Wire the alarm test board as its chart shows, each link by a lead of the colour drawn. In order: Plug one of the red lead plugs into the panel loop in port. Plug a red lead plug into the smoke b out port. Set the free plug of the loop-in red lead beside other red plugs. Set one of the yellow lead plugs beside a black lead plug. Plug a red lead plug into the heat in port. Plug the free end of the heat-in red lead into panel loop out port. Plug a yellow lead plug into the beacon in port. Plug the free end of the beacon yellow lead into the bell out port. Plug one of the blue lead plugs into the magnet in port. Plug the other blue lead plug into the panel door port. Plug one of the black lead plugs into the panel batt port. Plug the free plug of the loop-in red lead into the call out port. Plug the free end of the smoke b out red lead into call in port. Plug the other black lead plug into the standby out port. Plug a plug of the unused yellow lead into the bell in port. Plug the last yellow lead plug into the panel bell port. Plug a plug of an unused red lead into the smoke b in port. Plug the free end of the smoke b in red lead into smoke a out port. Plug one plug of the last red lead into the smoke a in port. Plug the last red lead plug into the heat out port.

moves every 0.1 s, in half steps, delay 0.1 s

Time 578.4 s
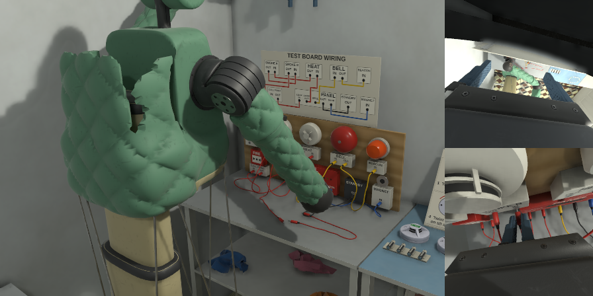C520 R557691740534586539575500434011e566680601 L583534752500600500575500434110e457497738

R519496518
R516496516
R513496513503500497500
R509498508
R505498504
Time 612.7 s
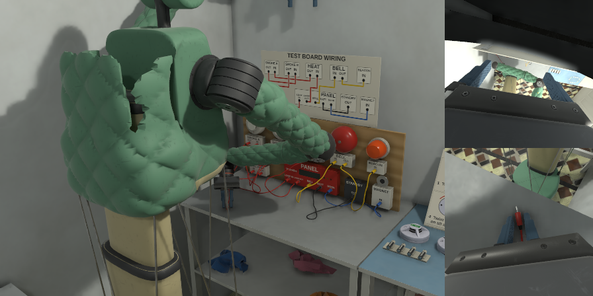C520 R492733691497582443400500505013e576647636 L583534752500600500575500434110e457497738

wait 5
R501498498
hold
hold
hold
R503474497500504500500
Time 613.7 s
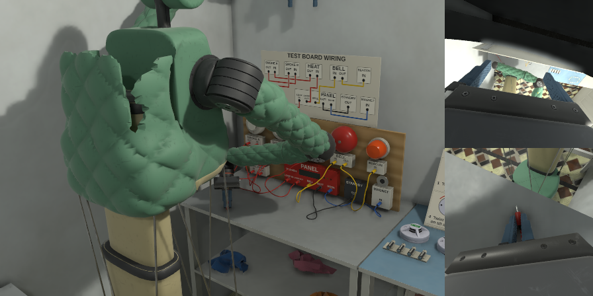C520 R492733691497582443400500505011e576647636 L583534752500600500575500434110e457497738

R505448497500512500500e524482494
R515432494502536501500e547484469
R523434491499558502500e559496440
R530440489499572502500e562506419
R530444492499578502500e560508412
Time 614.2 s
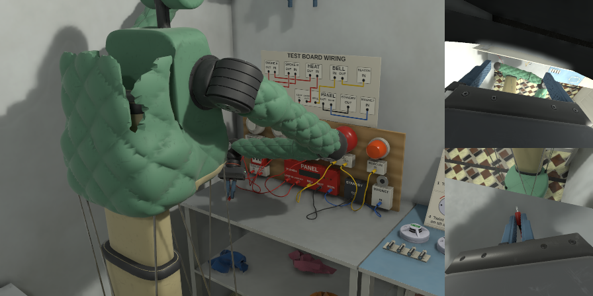C520 R496718690477582448408500540011e589645625 L583534752500600500575500434110e458497737

R531450494499576502500
R534450497499578502500
R534454500499576502500
R540454502500578500500
R541456503500578500500
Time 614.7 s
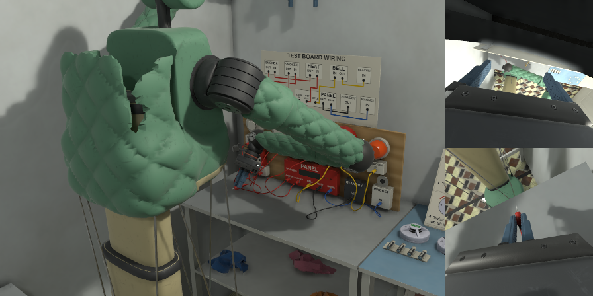C520 R504707690451582470448500586011e600646606 L583534752500600500575500434110e457497738

R543458508502576501500e536496410
R548460511500578503500e534492413
R551464511499576502500e526496420
R555466512500576500500e520498420
R555464515500576500500
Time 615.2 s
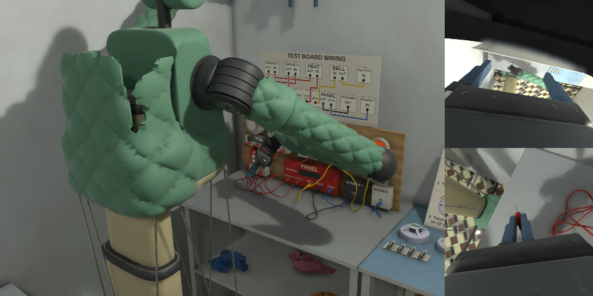C520 R517698693442581508514500599011e610645582 L583534752500600500575500434110e457497738

R557466516500576500500
R558468515500576500500
R558468515500576500500
R560470516500576500500
R561476517500578500500
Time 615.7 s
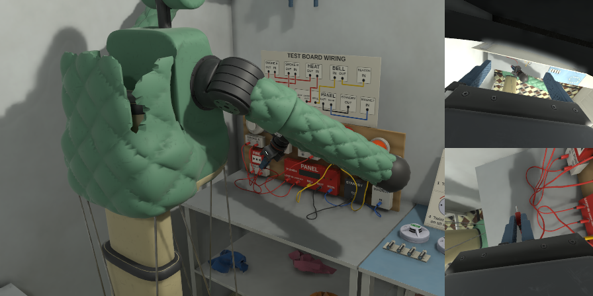C520 R532690697460581542573501569011e613645564 L583534752500600500575500434110e457497738

R560482522501578498500
R559488523501576498500
R559492526500578500500
R559498529500578500500
R560504532500576497500
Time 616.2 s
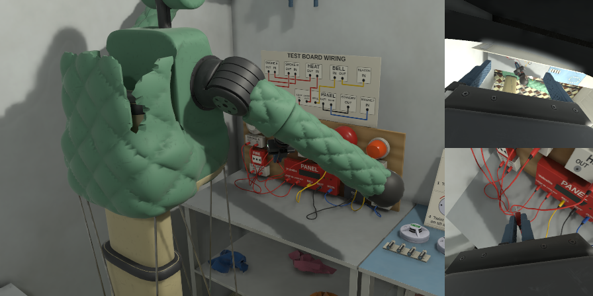C520 R551686704499581559600502500011e605657559 L583534752500600500575500434110e457497738

R558510533500576497500
R559512536498576499500e447550563
R564514546498574499500e451540577
R570512554498566499500
R557510550498542499500
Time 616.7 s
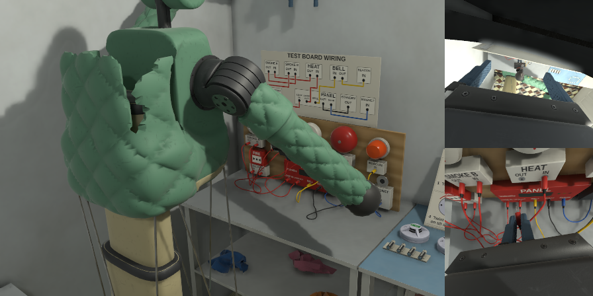C520 R566689713531581549583501444011e595667569 L583534752500600500575500434110e458497738

R539504538500518497500
R520500522
R508500509
R500498503500500500500
hold
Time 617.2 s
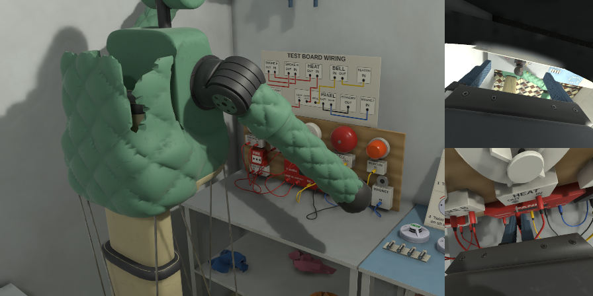C520 R573691720539581544575500434011e591669578 L583534752500600500575500434110e457497738

hold
hold
hold
hold
hold
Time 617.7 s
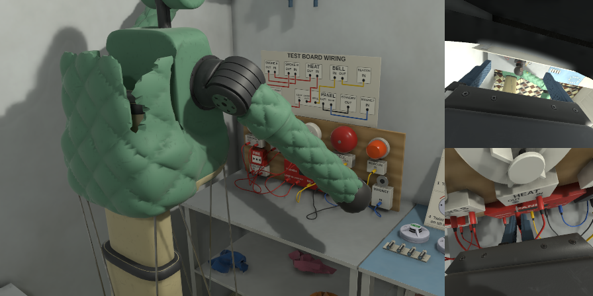C520 R574691721538581544575501434011e590669578 L583534752499600500575500434110e457497738

R496496499
hold
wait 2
R502498504
R506496508498502499500
R511496512
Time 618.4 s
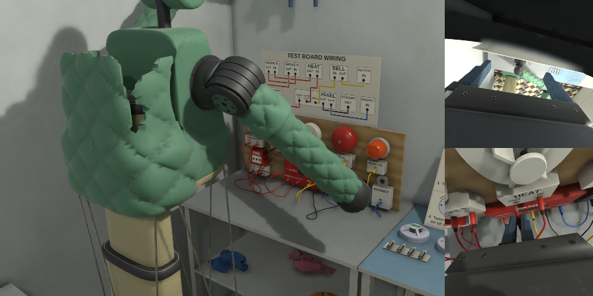C520 R574691721539581544575500434011e590669579 L583534752500600500575500434110e457497738

R510494513
R511496515
R514496517
R516496518e507488519
R516496518
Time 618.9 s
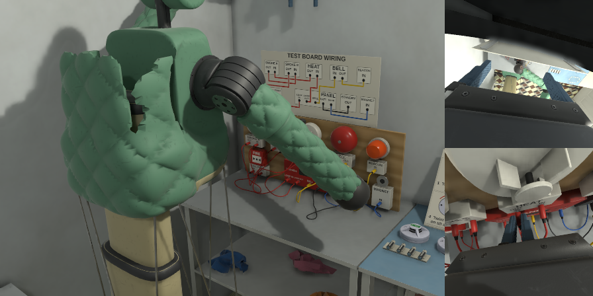C520 R577691725539582542574500433011e591668582 L583534751500600500575500434110e457497738

R514498517
R511498512
R508498509
R503498505
hold
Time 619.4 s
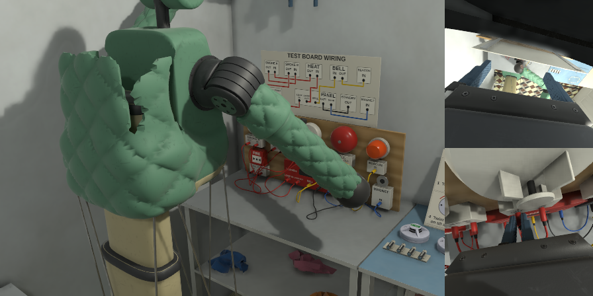C520 R577691725538582542574499433011e591667583 L583534752500600500575500434110e458498738

hold
hold
hold
R500498500
R497498497
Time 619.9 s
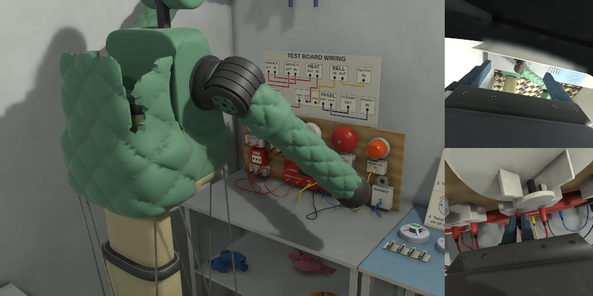C520 R577691725539582542574500433011e591667583 L583534752500600500575500434110e458497738

R495498496
hold
hold
hold
R495496496499500502515
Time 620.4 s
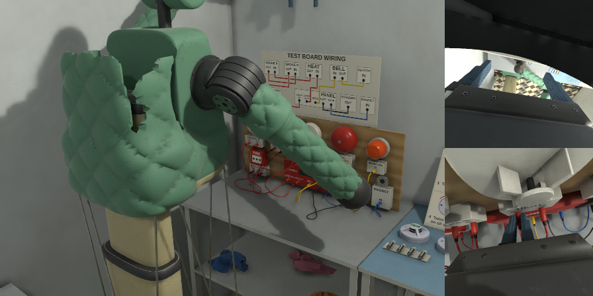C520 R577691725539581543574500433011e591668582 L583534752500600500575500434110e457497738

hold
hold
hold
R492488494
R484472484
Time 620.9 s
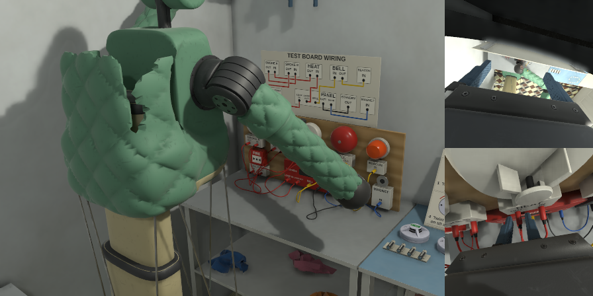C520 R577690725539582543574500433026e591668582 L583534752500600500575500434110e457497738

R469454469
R453442447
R434448429499500502540e505502478
R426466417497500503540e500508469
R422482409496500502540e492514462
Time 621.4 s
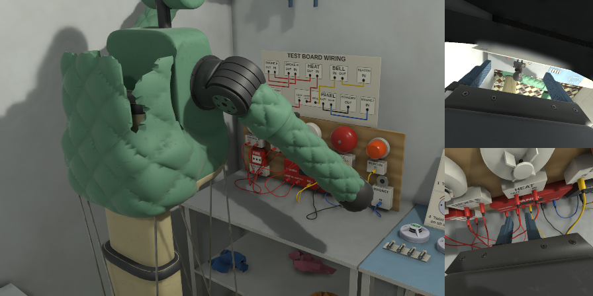C520 R566679712538582543574500433026e592668578 L583534752500600500575500434110e457497738

R422486406496500502540e489518460
R425482406496500502540e490516463
R426480404496500502538e490516463
R426478404496500502500e488514464
R427480407497500503500e486516467
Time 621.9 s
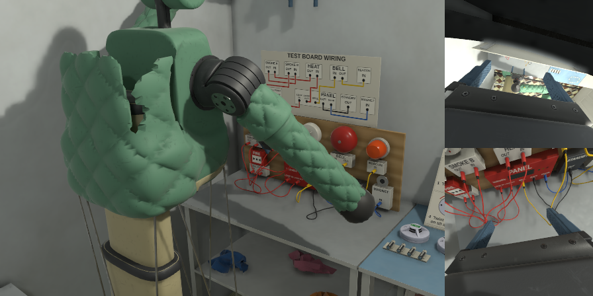C520 R546675686536584541575500434110e589673565 L583534752500600500575500434110e458497738

R439482423497500503500e487514476
R455488441495500503500e489510485
R473492464e494504495
R484496482
hold
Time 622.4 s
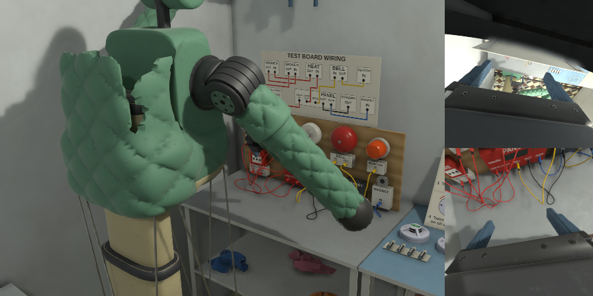C520 R536672673534585539575500434110e587675561 L583534752500600500575500434110e458497738

hold
hold
hold
hold
hold
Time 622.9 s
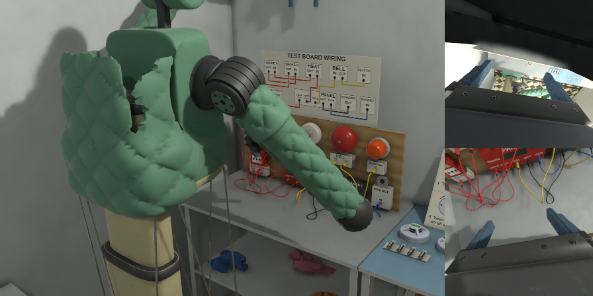C520 R536672673534586539575500434110e586676560 L583534752500600500575500434110e458498738

hold
hold
hold
hold
hold
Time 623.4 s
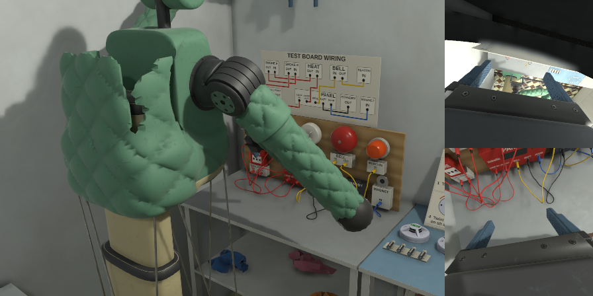C520 R536672673534586539575500434110e586676560 L583534752500600500575500434110e458498738

hold
hold
hold
hold
hold
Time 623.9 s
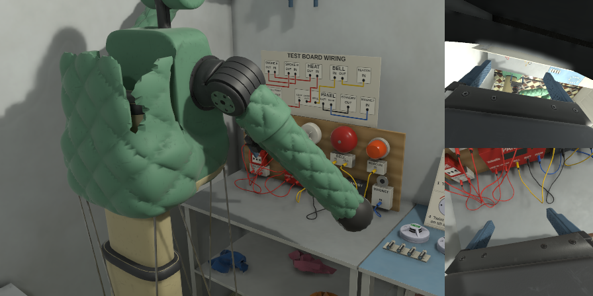C520 R536672673534586539575500434110e586676560 L583534752500600500575500434110e458498738

done
